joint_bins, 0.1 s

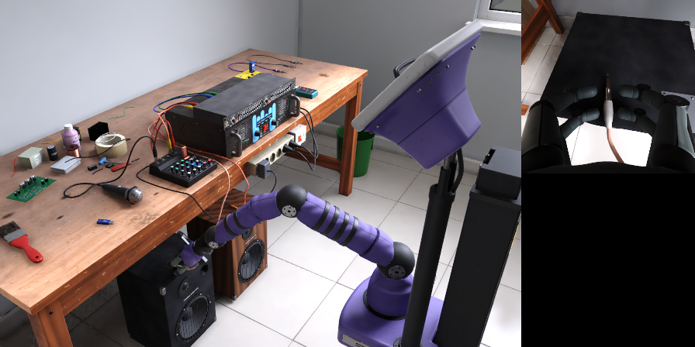R joints -25 54 -10 81 -6 1 107, 783 220 414, 69 13 -71, 18 -98 0, 26, tips 18 -21 131, 18 21 131, -18 21 130, -18 -21 130. Torso joints 62. Camera -245 1186 1613, 48 -71 -51, -83 -55 -1

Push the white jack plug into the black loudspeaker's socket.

128 128 128 128 128 128 128 53 128 128 128 128 128 128 128 128 128 128 128 128 128
